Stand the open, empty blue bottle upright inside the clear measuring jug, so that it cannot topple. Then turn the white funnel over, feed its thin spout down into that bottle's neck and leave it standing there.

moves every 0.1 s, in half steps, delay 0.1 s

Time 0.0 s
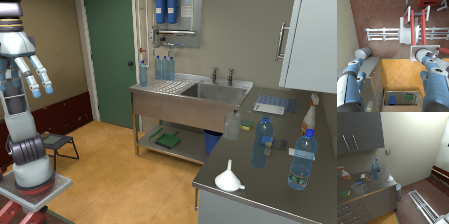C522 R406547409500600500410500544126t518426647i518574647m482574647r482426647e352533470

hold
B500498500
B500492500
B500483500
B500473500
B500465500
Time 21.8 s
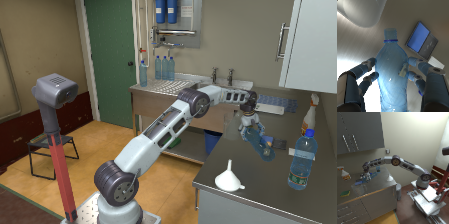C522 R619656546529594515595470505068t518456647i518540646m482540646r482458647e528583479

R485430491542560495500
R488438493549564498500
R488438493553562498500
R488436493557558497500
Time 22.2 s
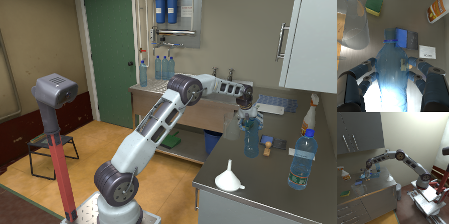C522 R617642544541587529586474457068t518456647i518540646m482540646r482458647e519567471

R484430496559554495500
R484422500559540489500
R479414506557526479500
R478408510548512469500
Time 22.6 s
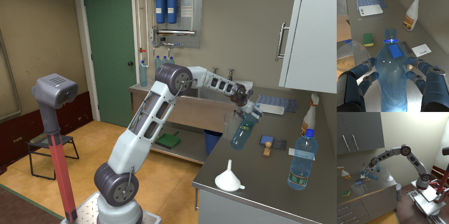C522 R614626544557568545565495424068t518456647i518540646m482540646r482458647e508554462

R477408516541502460500
R479408522538496455500
R478410526537492453500
R479414532538486455500
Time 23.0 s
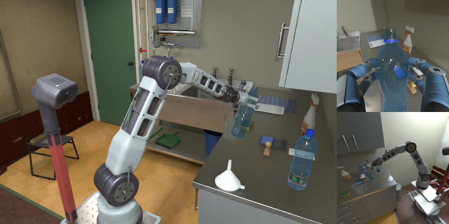C522 R610606548572534560563501423068t518456647i518540646m482540646r482458647e498546456

R479420532536482457500
R481436530530482465500
R484454525523484476500
R492476517513488486500
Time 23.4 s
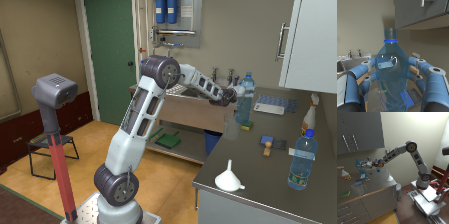C522 R606590555570500572572500430068t518456647i518540646m482540646r482458647e497546456

R496488507507494494500
R501496502503498497500
R500498500
hold
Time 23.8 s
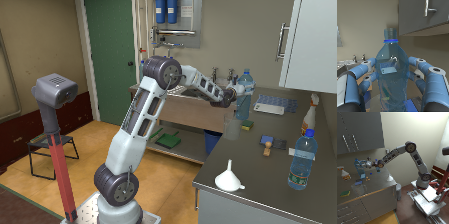C522 R605588556567493574575500433068t518456647i518540646m482540646r482458647e498546456

hold
R499500511
R496500526
R495500551
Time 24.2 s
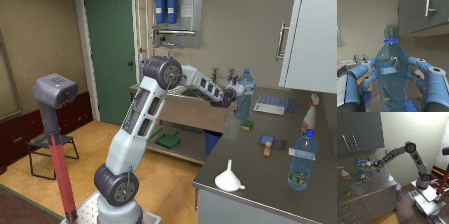C522 R605588558567493574574500433068t518456647i518540646m482540646r482458647e499547458

R492500572
R491508591
R489514600
R490540587
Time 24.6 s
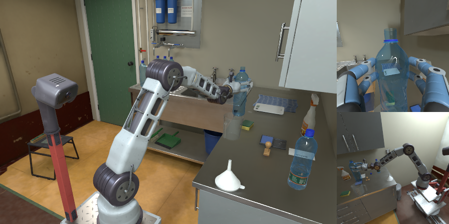C522 R603589573567493574574500433068t518456647i518540646m482540646r482458647e500551464

R492566564
R496586534
R498592515
R500594500
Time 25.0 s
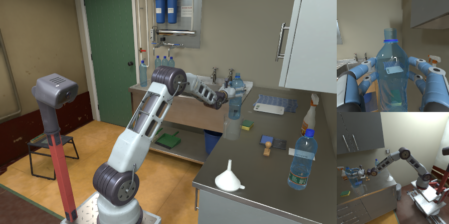C522 R602603584567493574574500433068t518456647i518540646m482540646r482458647e504559475

R502596499
R502590499
R500582500
R500564500
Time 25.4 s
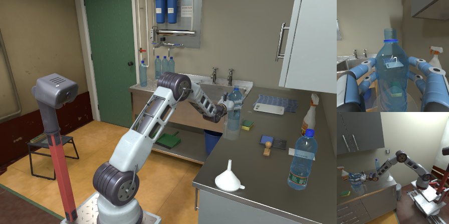C522 R602621584567493574574500433068t518456647i518540646m482540646r482458647e509566481

R500548500
R500530500
R500522500
hold
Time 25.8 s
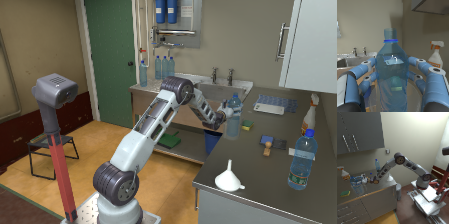C522 R602630584567493574574500433068t518456647i518540646m482540646r482458647e512572484

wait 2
R500502500t500504500i500493500m500493500r500507500
Rt500499500i500500501m500499500r500500501
Ri500501500m500501500r500499500
hold
Rt500499500i500500499m500501500r500500499
R500500500i500501500r500499500
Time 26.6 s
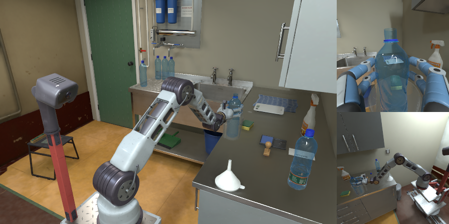C522 R602632584567493574574500433073t518454647i518543646m482542646r482455647e513572485

R499500498t500495500i500504500m500505500r500495500
R497498497t500491500i500511500m500511500r500491500
R492498492t500489500i500513500m500514500r500490500
R486496485t500494500i500510500m500510500
R471496468t500499500i500504500
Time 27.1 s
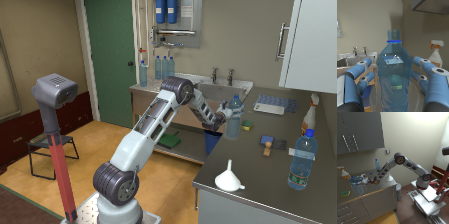C522 R600631583567493574574500433094t518444647i518554647m482554647r482447647e512572484

R456492450m500501500
R440492429501508502500
R432498414499516502500
R427508403497528503500
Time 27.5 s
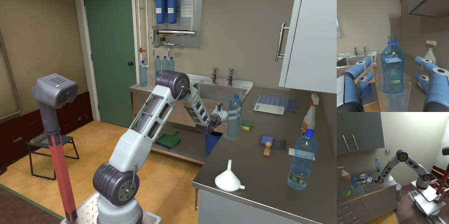C522 R591630571569494572572500431096t518444647i518556647m482556647r482445647e507564479

R433518395497538505500
R441530393496544507500
R449538391496548507500
R451542393496552507500
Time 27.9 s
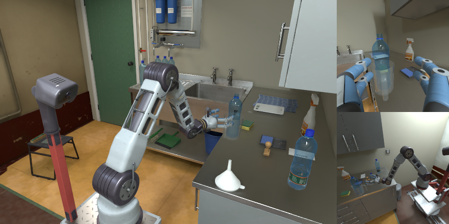C522 R578634549585498552552500415096t518444647i518556647m482556647r482445647e496555476

R451542393496556507500
R452540395498558509500
R454542394499558511500
R454542394499558511500
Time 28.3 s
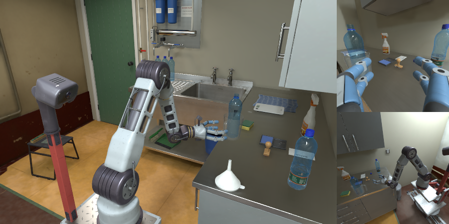C522 R569642526598504517517500401096t518444647i518556647m482556647r482444647e489554479

R453542392500556508500
R453544392500554508500
R456544394500550508500
R458540401502542508500
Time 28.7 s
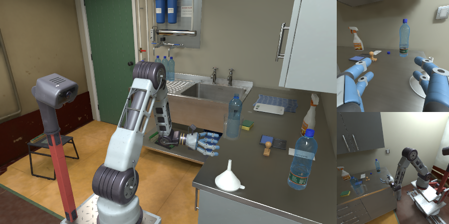C522 R560651503598510480480500402096t518444647i518556647m482556647r482444647e485556483

R465534412503536505500
R472526431501526504500
R482520453501518504500
R489512472501510502500
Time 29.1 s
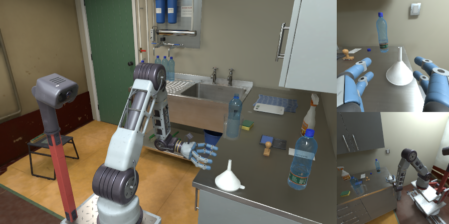C522 R553657486591513460460500408096t518444647i518556647m482556647r482444647e485557486

R495506487
R499502496500502500500
hold
R500502500
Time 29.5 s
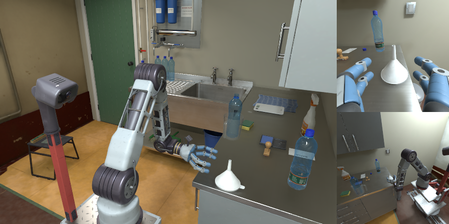C522 R552658483589514457457500410096t518444647i518556647m482556647r482444647e485558486

hold
R500500500t500502500i500498500m500498500r500501500
R507502496t500505500i500495500m500495500r500505500
R516506492
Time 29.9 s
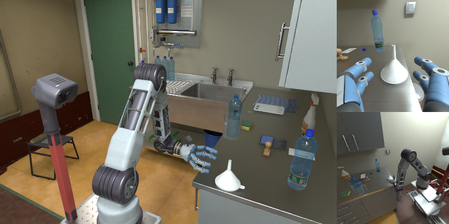C522 R552658483589514457457500410094t518445647i518555647m482555647r482445647e485558486

R532512481i500495500m500495500r500505500
R547516473t500502500i500495500m500495500r500505500
R556522469i500495500m500495500r500505500
R556526469t500502500m500496500
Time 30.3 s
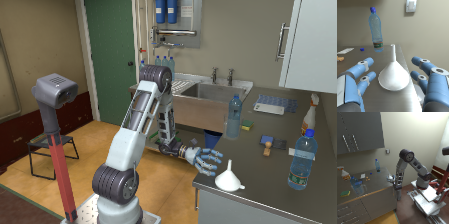C522 R559661479589514457456500410084t518450647i518549647m482549647r482451647e491560485

R549526473t500503500
R536522480t500504500
R520514491t500502500i500494500m500495500r500505500
R509506496t500499500i500499500m500499500r500501500
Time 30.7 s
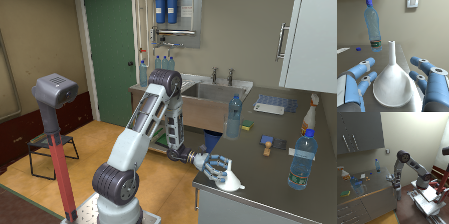C522 R568666474589514457456500410078t518453647i518547647m482546647r482454647e500564484

Rt500501500i500498500m500498500r500502500
R500502500t500501500i500502500m500502500r500498500
hold
hold
